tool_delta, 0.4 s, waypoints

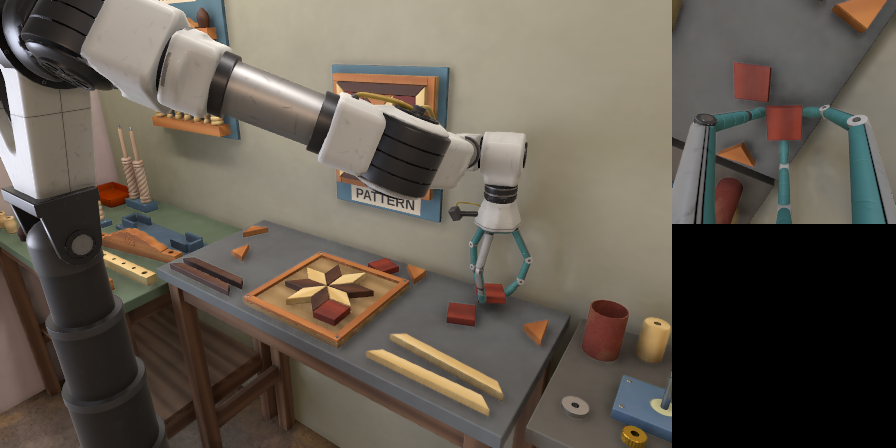R 301 525 836, 0 100 0, 64 0 77, 57, tips 0 -36 199, 31 19 200, -28 17 199. Base. Camera 563, -2 40 92, 100 4 0

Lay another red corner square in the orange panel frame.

R644456475500500454485t500506499i494493499m505497499 B500500500
